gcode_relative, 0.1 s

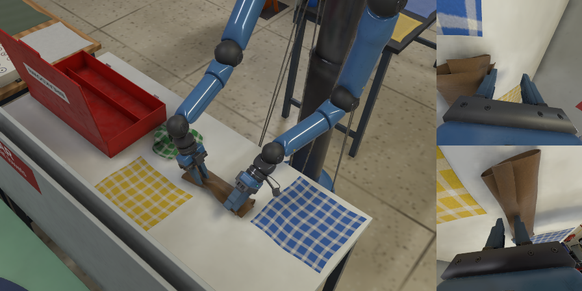R 587 -43 56, -8 41 -91, -100 0 9, 24. L 604 113 55, 75 -11 -65, 66 1 75, 51. Base. Camera 1336 678 1305, -52 -45 -72, -68 74 3

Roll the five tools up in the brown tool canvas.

T1 G91 G1 X-0.6 Y-1.0 Z5.1 A-0.2 B-1.4 C0.2 S28.8
T2 G91 G1 X1.9 Y-0.2 Z-1.1 A-0.3 B0.1 C-0.3 S51.5
